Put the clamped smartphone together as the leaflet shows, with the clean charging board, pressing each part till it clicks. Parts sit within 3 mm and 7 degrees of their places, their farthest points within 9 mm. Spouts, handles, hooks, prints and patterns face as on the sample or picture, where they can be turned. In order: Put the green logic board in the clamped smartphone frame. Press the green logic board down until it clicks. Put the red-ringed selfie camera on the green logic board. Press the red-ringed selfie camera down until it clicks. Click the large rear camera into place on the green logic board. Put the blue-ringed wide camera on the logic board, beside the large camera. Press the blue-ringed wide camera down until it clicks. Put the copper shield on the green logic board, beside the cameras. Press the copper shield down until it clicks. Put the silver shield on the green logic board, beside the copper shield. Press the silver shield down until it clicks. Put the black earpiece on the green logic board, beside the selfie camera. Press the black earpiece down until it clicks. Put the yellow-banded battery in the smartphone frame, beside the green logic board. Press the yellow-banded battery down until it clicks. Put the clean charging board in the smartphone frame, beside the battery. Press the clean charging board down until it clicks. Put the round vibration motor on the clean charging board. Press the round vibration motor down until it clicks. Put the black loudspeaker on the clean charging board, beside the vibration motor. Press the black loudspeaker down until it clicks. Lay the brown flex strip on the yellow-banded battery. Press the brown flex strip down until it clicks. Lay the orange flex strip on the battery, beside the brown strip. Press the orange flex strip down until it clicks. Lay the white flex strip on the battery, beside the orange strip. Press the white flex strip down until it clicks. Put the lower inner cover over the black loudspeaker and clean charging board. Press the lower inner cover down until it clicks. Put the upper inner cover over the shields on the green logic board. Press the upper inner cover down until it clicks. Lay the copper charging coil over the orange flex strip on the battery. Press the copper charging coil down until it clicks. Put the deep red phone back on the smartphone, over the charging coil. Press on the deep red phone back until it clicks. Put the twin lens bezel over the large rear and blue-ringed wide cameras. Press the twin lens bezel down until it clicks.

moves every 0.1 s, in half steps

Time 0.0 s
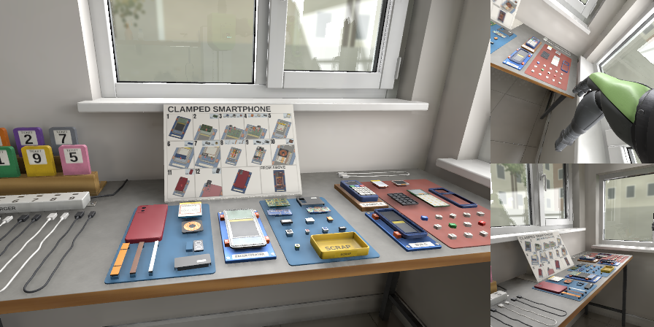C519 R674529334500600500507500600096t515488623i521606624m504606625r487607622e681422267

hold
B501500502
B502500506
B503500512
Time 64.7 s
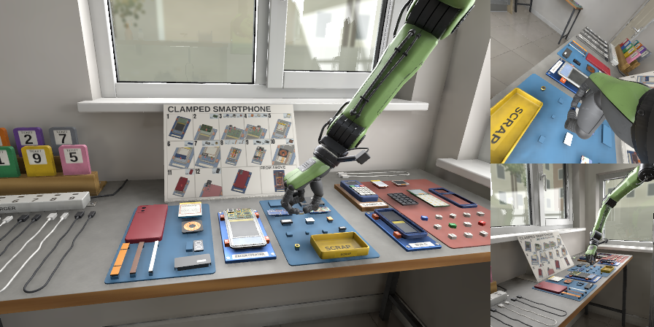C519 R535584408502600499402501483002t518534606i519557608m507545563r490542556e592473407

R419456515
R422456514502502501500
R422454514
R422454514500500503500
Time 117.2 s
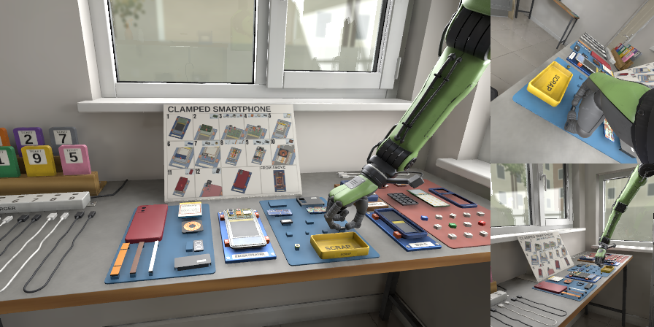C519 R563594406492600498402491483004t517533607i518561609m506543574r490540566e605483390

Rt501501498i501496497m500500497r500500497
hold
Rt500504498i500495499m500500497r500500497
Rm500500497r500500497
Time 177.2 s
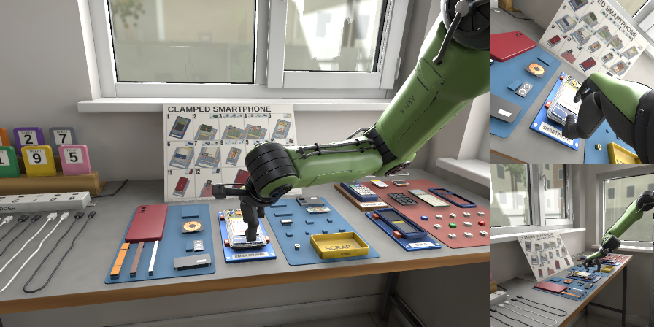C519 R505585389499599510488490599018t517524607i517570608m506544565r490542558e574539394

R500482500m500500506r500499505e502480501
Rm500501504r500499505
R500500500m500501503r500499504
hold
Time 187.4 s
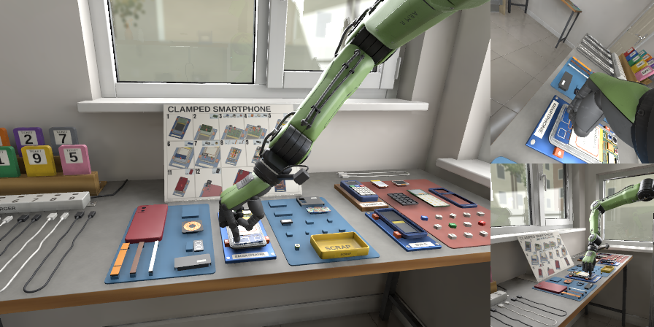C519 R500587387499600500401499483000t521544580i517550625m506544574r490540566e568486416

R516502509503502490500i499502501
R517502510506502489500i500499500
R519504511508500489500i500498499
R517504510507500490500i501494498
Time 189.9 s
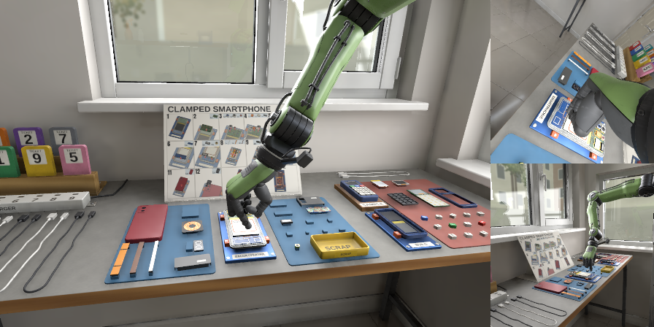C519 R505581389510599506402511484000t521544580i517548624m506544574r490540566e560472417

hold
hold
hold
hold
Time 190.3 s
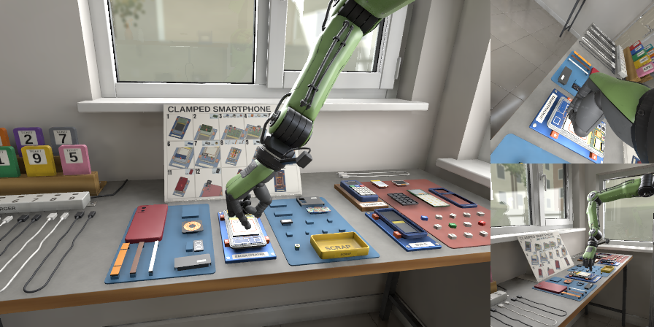C519 R505581389510599506402511484000t521544580i517548624m506544574r490540566e559472417

Rt500500510i499510503
Rt498490531i497529504
Rt496465542i498546501
Rt494447530i499544496
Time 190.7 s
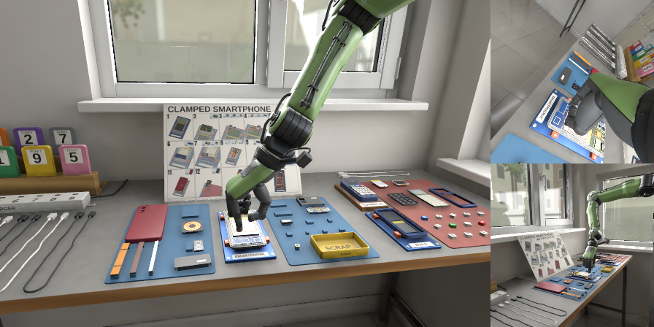C519 R505581389510599506402511484011t519533612i515575629m506544574r490540566e559471417

Rt496458512i500531495
Rt498477500
Rt500491498
hold
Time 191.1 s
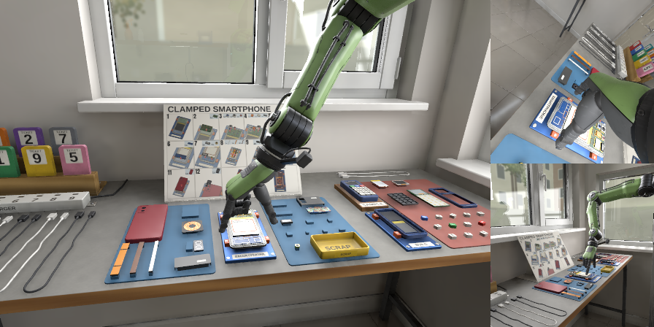C519 R505581389510599506402511484069t515491624i515604624m506544574r490540566e559471417

hold
R502500501502508501500t500508501i500495501
R505502504502518501500t500515501i500488502
R509502504500526503500t500515497i500487501
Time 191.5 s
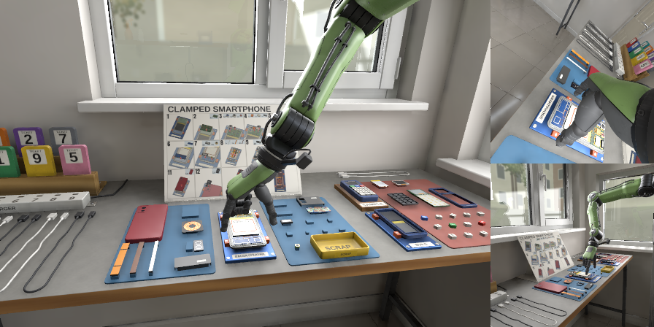C519 R505581390510599507401511488064t515493624i515601625m506544574r490540566e561473417

R511502506500532503500t500513491i500488494
R514502505500536503500t501513483i500489489
R514502505500536503500t501510486i501488483
R514502505500536503500t501512491i502490488
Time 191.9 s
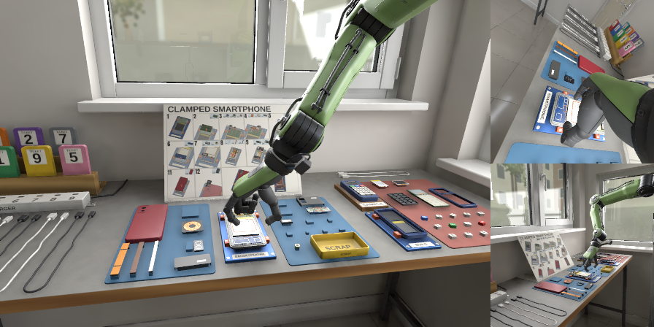C519 R508582391509599504402509516033t516515609i515581614m506544574r490540566e567477416

R515500504500536503500t501511497i502490494
R516500502500534503500t501512499i501491499
R517500500500534503500i501488500
R519498501500536503500i500495500
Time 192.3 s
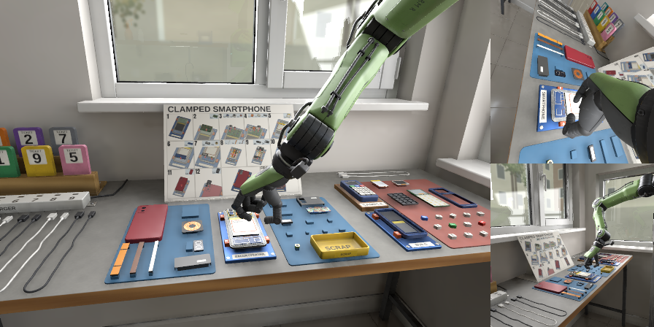C519 R511582392508600502408507538015t517527606i517570608m506544574r490540566e574483415

R519496501500536503500t500502500i500495500
R520498500500534503500t499497500i500498499
R523498499500534503500t500497499i501495498m500500498r500500498
R524496498500536503500t500502500i500498500m500500501r500500501
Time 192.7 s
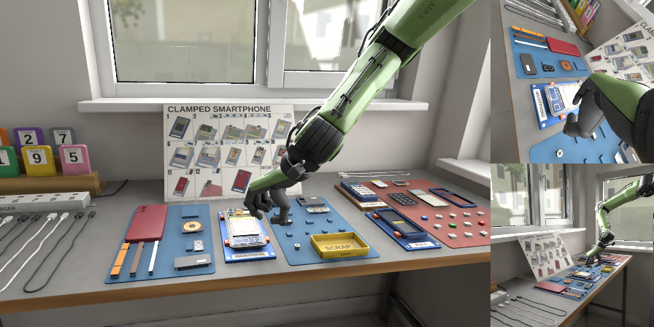C519 R515582392506600500421505561011t517528606i518564608m506544574r490540566e580488413

R525494496500536503500m500500501r500500501
R525496496500536503500r500500501
R526496495500534503500t500500499i500498499
R528494493500534503500t501502499i501495498m500500497r500500497
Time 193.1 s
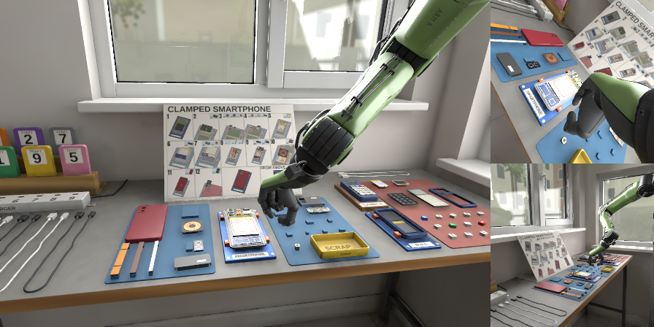C519 R521580391503600499442503582007t517531606i518562608m506543574r490540566e585493409

R528492493500536503500t501500500i500499500m500501500r500500499
R529492491500536503500t500503499i500498499m500500499r500500499
R530492490502534501500t500500501i500502501m500500502r500500502
R529492491502532501500
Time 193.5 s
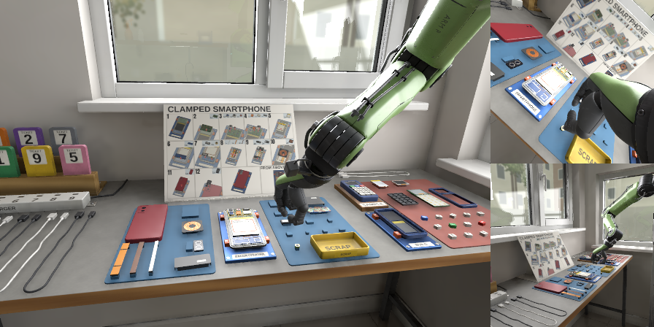C519 R528579389501600499466501594004t518533606i518560607m506543573r490540565e590499405

R526492492502528501500r500500501
R522494491502522501500
R515496494500516500500
R508498496500508500500
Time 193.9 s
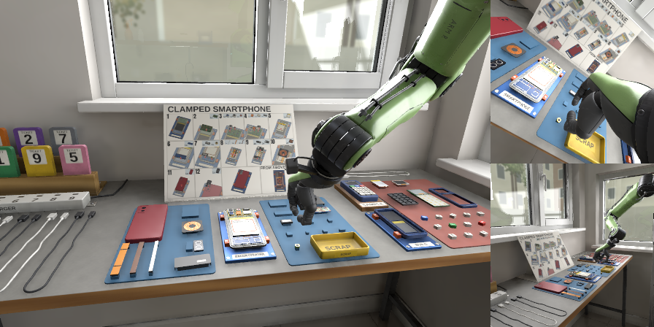C519 R532577388500600500482500598006t518532607i518561608m506543574r490540566e594502402

hold
hold
R500502500
R500510500e501512498
R500524500e501526498
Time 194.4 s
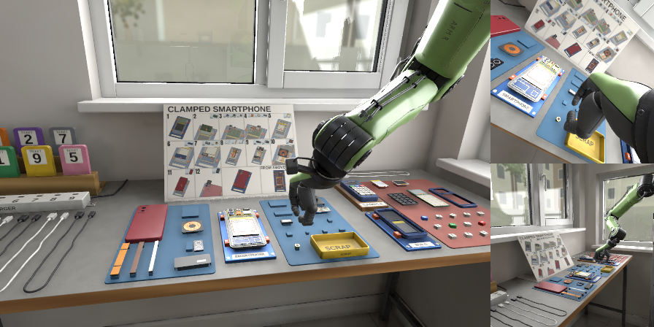C519 R532578388500600500483500599006t518532607i518561608m506543574r490540566e594503402

R500532500e500536500
R498528499e500532500
R500514497e500518500
hold
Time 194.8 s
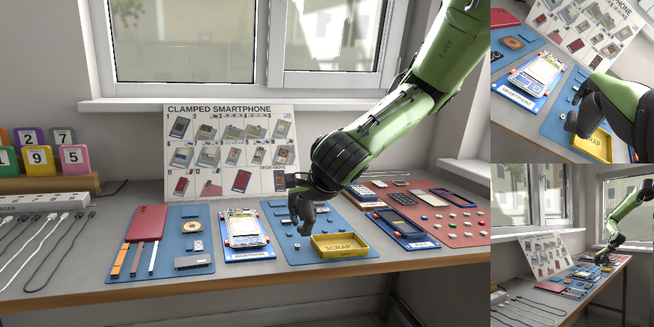C519 R532584388500600500483500599006t518532607i518561608m506543574r490540566e594509402

hold
hold
hold
R499502502
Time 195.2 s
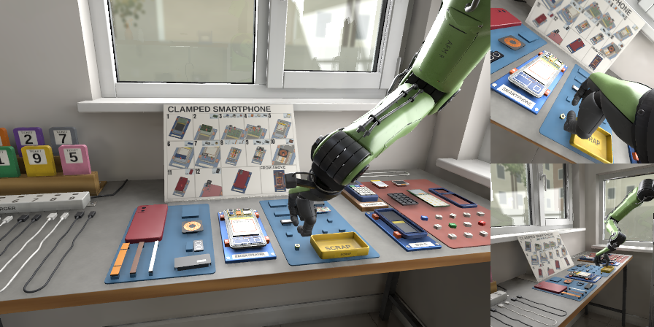C519 R532584387500600500483500599006t518532607i518561608m506543574r490540566e594509402

R497502500
hold
hold
hold
R500504500
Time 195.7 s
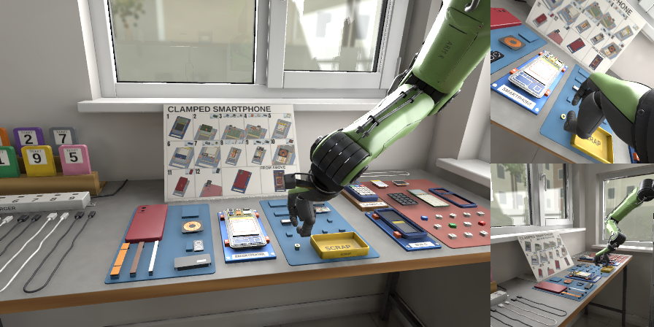C519 R532584387500600500483500599006t518532607i518561608m506543574r490540566e594509402

R500518500e500522497
R500534500e500540497
R501544498e500548497
R500542497500500500500e500546500
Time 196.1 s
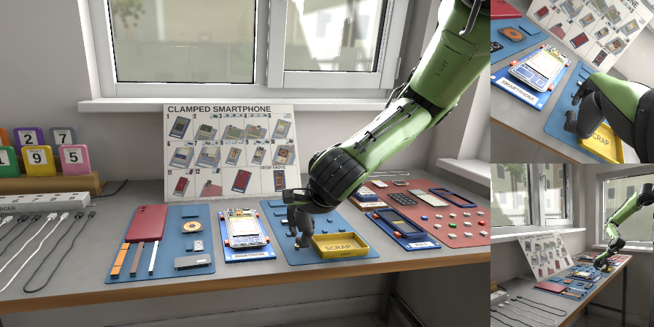C519 R532590388500600500484500599006t518532607i518561608m506543574r490540566e594516401

R500532497e500536500
R500516500e500518500
R500504500
hold
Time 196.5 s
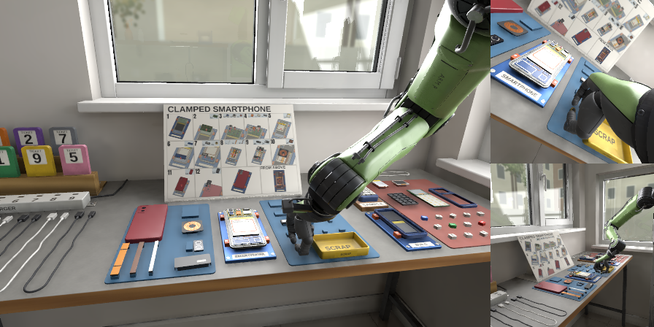C519 R532595387500600500484500599006t518532607i518561608m506543574r490540566e594521401

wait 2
Rt500505500i500495500
hold
Ri500495500
Ri501495500
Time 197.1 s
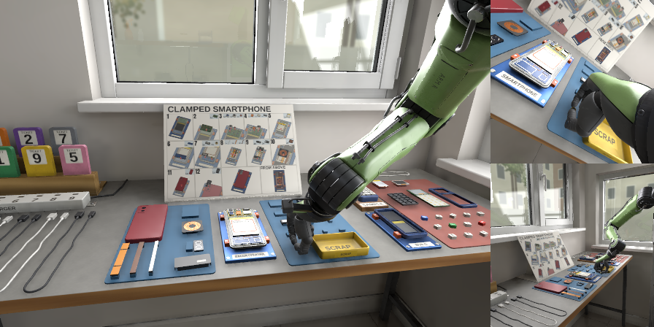C519 R532595387500600500484500599000t518536607i518558608m506543574r490540566e594521401

Rt500499499i501498499
Rt500502497i501496497m500500497r500500497
Rt500503497
Rt500505498i500495498m500500497r500500497
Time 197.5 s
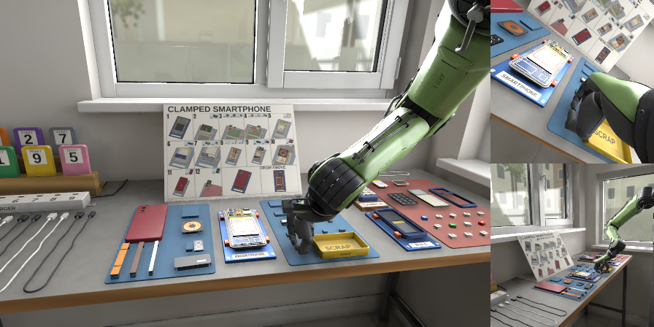C519 R532595387500600500484500599000t518535606i519556608m506544572r490540564e594521401

Rm500500497r500500497
Rt501505498m500500497
Rm500500497r500500497
R500496500
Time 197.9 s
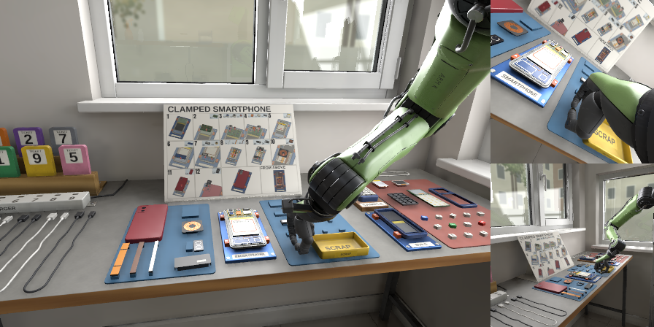C519 R532595387500600500484500599000t518535606i518556608m506544569r490540561e594521401

R500484500m500500497r500501497e500484500
R500466500e500468500
R500454500m500500497r500501498e500456500
R499452502e499454502
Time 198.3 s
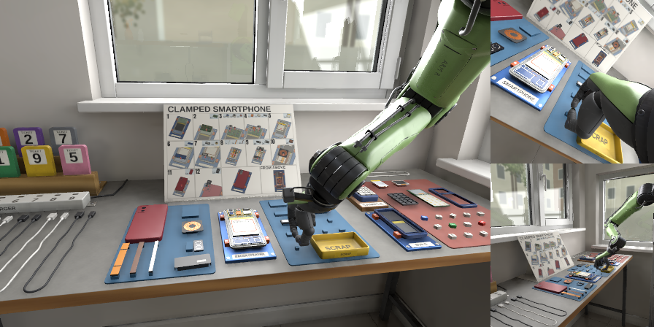C519 R532588387500600500484500599000t518535606i518556608m506544565r490541558e594515402

R499460502m500501498r500501499e501458498
R499474502e501472498
R500488500
Rr500501499
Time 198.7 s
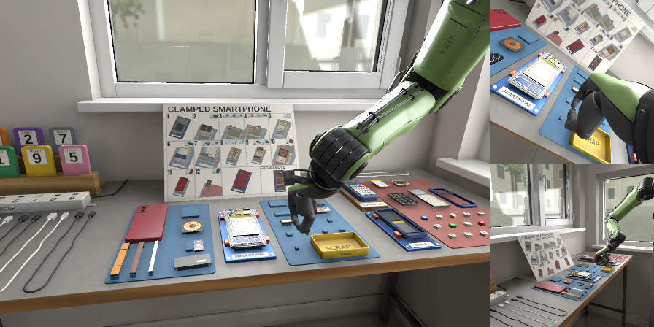C519 R532582387500600500484500599001t518535606i518556608m506545563r490542557e594508401

hold
hold
R487506500
R469514502
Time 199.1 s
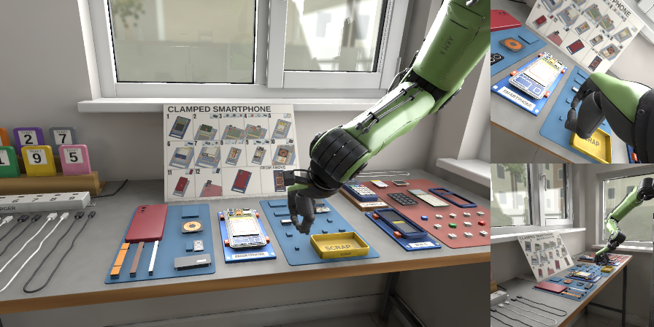C519 R531583388500600500484500599001t518535606i518556608m506545563r490543556e593509401

R450518503
R439520505
R431516506
R434510506
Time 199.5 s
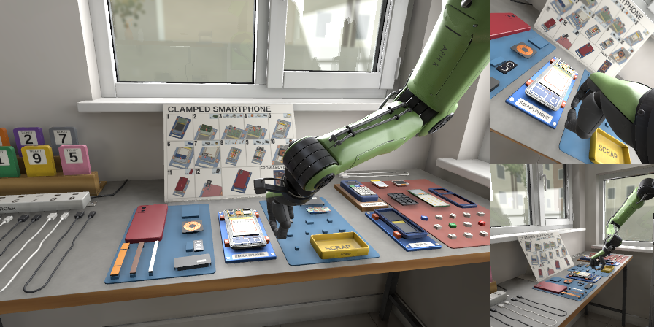C519 R521586388500600500484500599001t518535606i518556608m506545563r490543556e588520394

R448506504
R465502504
hold
R496498502
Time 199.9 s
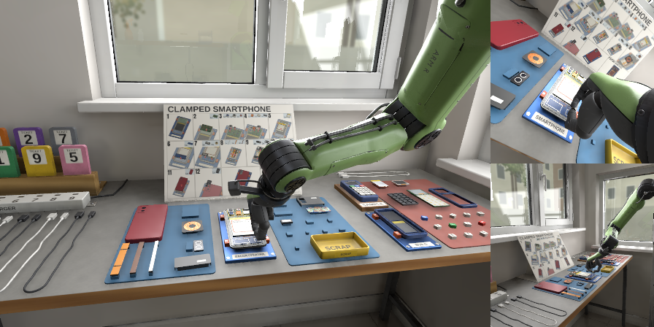C519 R510588389500600500484500599001t518535606i518556608m506545563r490543556e582525391

hold
hold
R500500500
R500508500e500508500
R501518498e500520500
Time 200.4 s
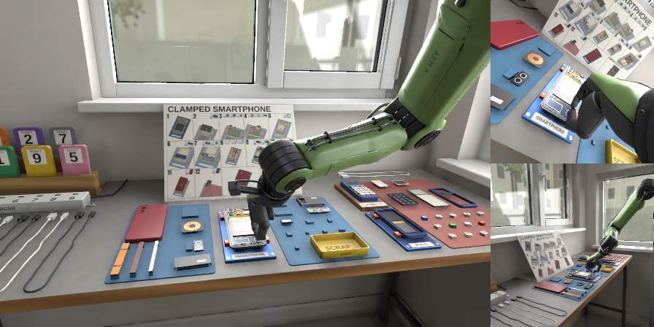C519 R510588389500600500484500599001t518535606i518556608m506545563r490543556e582525391

R501520498e500524500
R500512500e500514500
hold
R500500500
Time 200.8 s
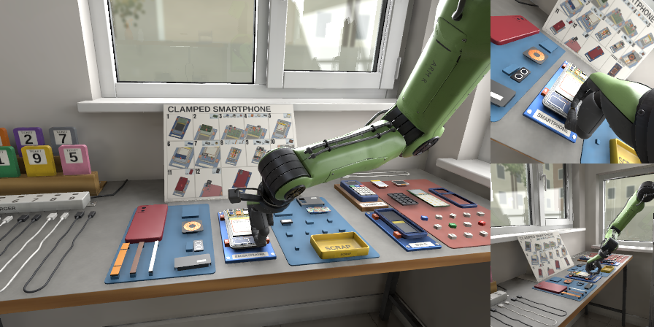C519 R510591389500600500484500599001t518534606i519556608m506545563r490543556e582528391

hold
hold
Rt500503499i500497498
Rt500501500i500499500
Rt500499500i500501500
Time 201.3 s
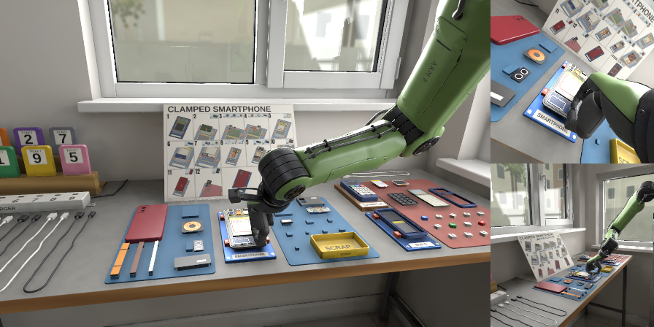C519 R510591389500600500484500599001t518534607i519556608m506545563r490543556e582528391

Rt500497500i500503500
Rt500496501i499505500
Rt500497500
Rt500500499
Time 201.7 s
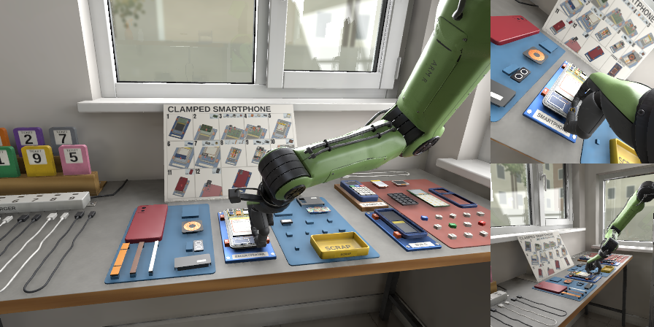C519 R510591389500600500484500599007t518531607i518560608m506545563r490543556e582528391

Rt500501499
Rt500501500
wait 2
R500498500i500502501
R500486500e500488500
R500468500e498470499
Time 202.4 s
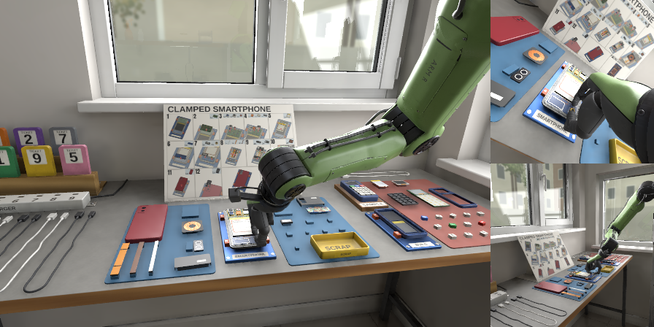C519 R510591389500600500484500599006t518532607i518560608m506545563r490543556e582527391

R500456500i500502500m500499503r500499503e500458500
R500454500i500501499m500500506r500499505e500456500
R500464500i500500499m500500506r500499505e500462500
R500480500m500500506r500499505e500480500
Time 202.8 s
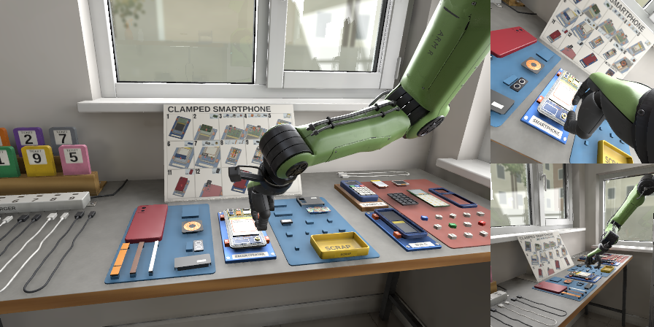C519 R510582389500600500484500599006t518532607i518562608m506544568r490542560e582518391

Rm500499505r500499505
R500500500r500499504
Rm500500502
hold
hold
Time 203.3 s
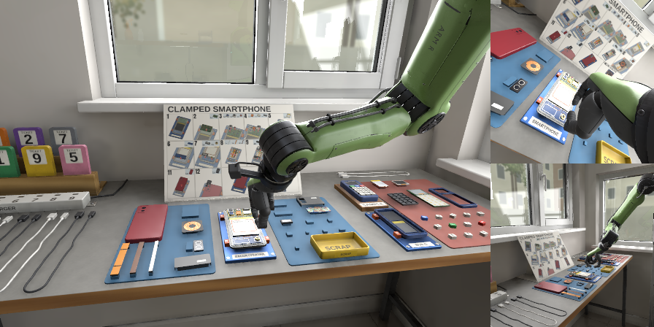C519 R510580389500600500484500599006t518532607i518562608m506543574r490541566e582517391

Rt506504501i500503501m500500502r500500501
Rt528517501i498522510m499504522r500498510
Rt543533493i502558505m496538549r498514540
Rt539547479i504571488m497592536r494560552
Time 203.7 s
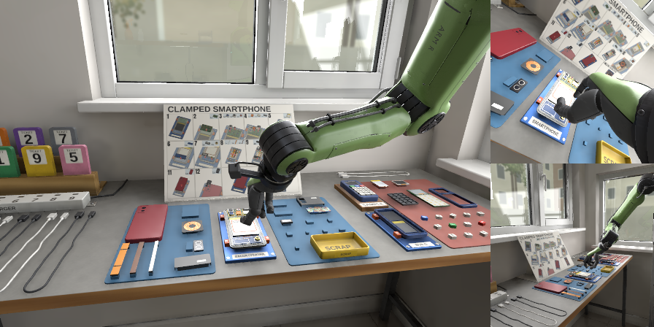C519 R510580389500600500484500599015t555554606i517605618m503563616r489544596e582517391

Rt516552468i508550482m499598505r493601519
Rt495541473i508523484m502564482r495588488
Rt491522484i505508492m502518490
Rt491507497i500498503m501502498r500511491
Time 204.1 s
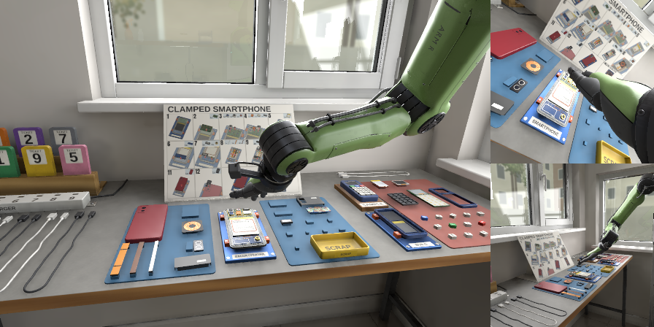C519 R510580389500600500484500599027t560602574i526642598m504646610r483644599e582517391

Rt496491507i493472522m499470515r500488510
Rt492476513i491438530m499426509r502444522
Rt482463511i494422520m502407472r506407496
Rt470456499i498441505m503434455r507417455
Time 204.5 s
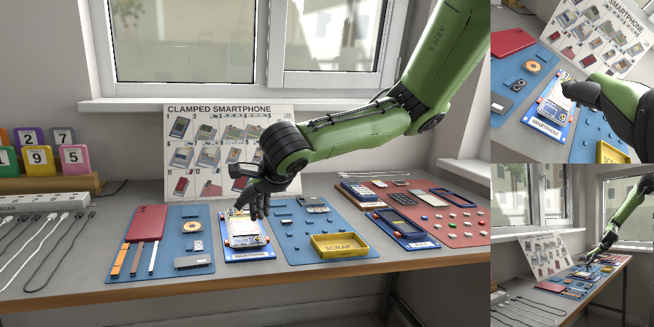C519 R510580389500600500484500599000t544573588i517571629m504554603r488562610e582517391

Rt474465494i500470497m503475462
Rt484481494
Rt492492498i500496499m500499493r501499493
Rt498498499i500496499r500501496
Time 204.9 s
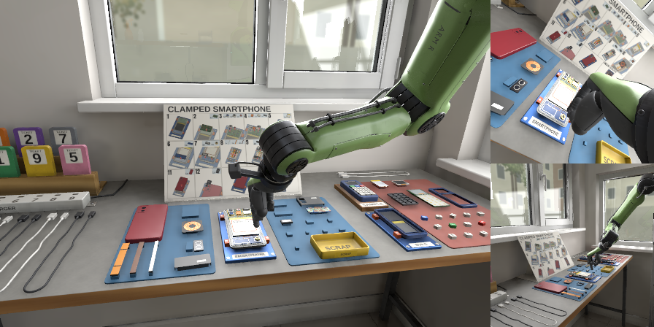C519 R510580389500600500484500599000t523546582i517551626m506544576r490539569e582517391

R505496496t498498499i500497499m500500497
R509490492
R508490493r500500499
hold
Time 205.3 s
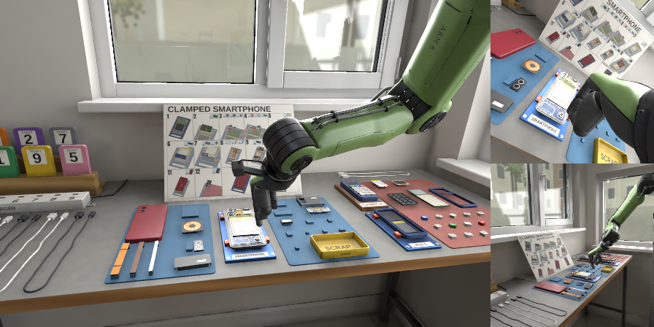C519 R512579388500600500484500599000t521544581i517548625m506544574r490540566e583517392

R501500498
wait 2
R500506500e500508500
R500520500e500522500
R500534500e500536500
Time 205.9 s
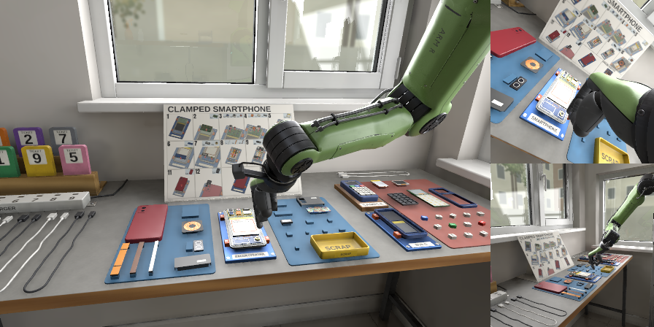C519 R512581388500600500484500599000t521544581i517548625m506544574r490540566e583519392

R498538499e500540500
R498530499e498534499
R501514498e500518500
hold
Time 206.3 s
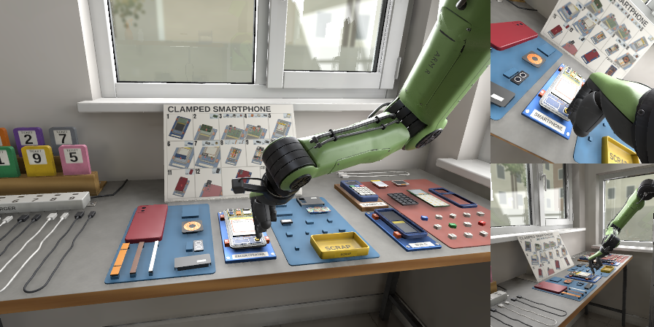C519 R512586388499600500484500599000t521544581i517549625m506544574r490540566e583525392

Ri500498499
hold
Ri500498499
Ri501497499
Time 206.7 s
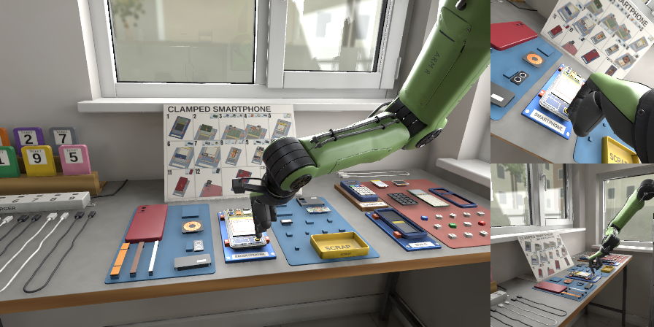C519 R512586388500600500484500599000t521544581i517549624m506544574r490540566e583525392

R500500500e501496496
R500486500e501482496
R500468500e500466497
R500452500e499456502
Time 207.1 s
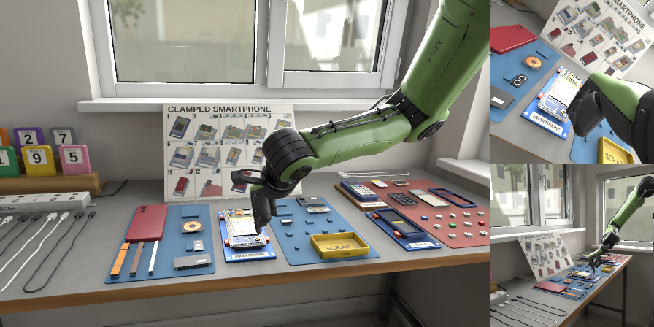C519 R512581388500600500484500599000t521544581i518546624m506544574r490540566e583521392

R502442501i499500500e499452504
R502446501e498452503
R500454500i500501500e500456500
R500454500i500501501e500456500
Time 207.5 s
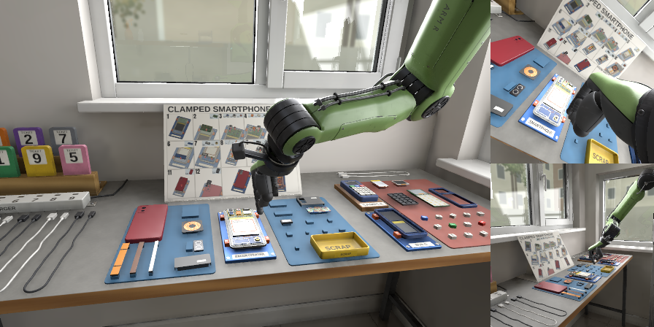C519 R512570388500600500484499599000t521544581i518546624m506544574r490540566e583510392

R499452502i500500501e499456502
R500454503i500499500e499456502
R500460500i500501500e501458498
R500470500e501462496
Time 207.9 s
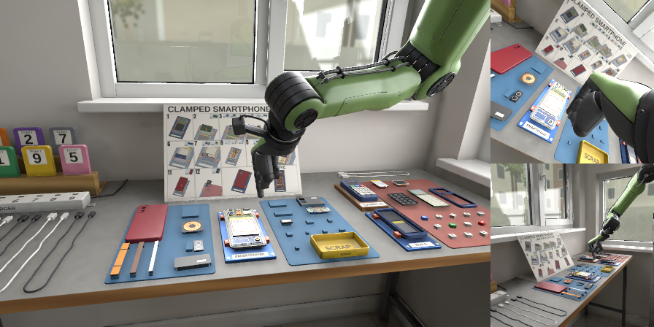C519 R512561388500600500484500599000t521544580i518546624m506544574r490540566e583500392

R500484500e500478497
Ri499502501
Ri499502501
R500498500
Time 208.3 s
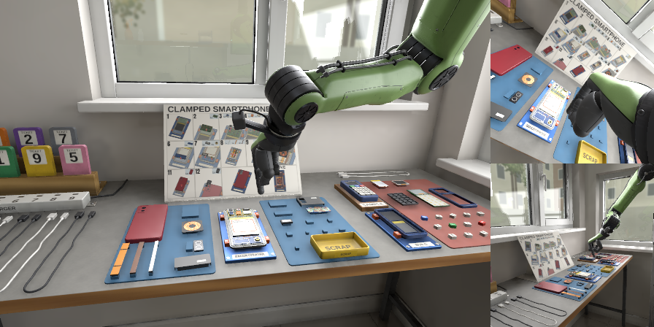C519 R512560388500600500484500599000t521544580i517547624m506544574r490540566e583498392

hold
hold
Rt500501504i499506502
Rt499496522i498522504
Rt496476540i497542503
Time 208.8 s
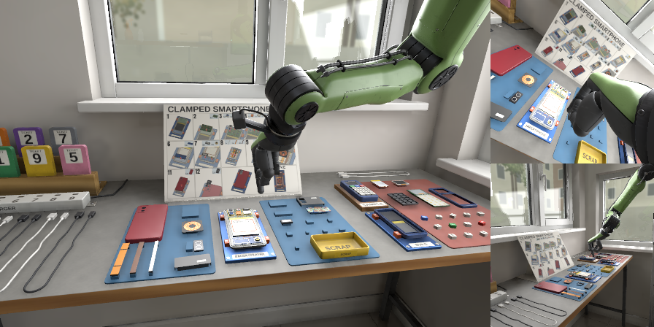C519 R512560388500600500484500599000t521544588i516554626m506544574r490540566e583498392

Rt495452537i499549498
Rt495450519i500538495
hold
Rt499486497
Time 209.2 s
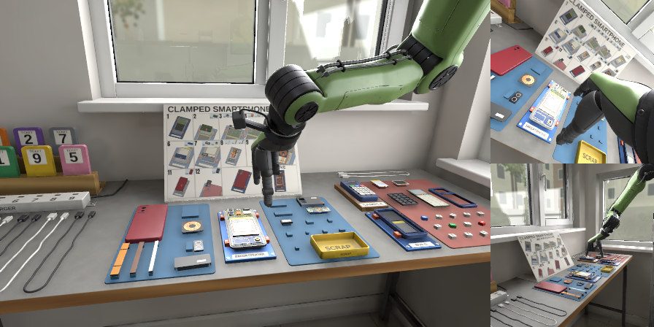C519 R512560388500600500484500599065t515492624i515601625m506544574r490540566e583498392

Rt500495499
hold
hold
R496510505500492500500t500514502i500491501
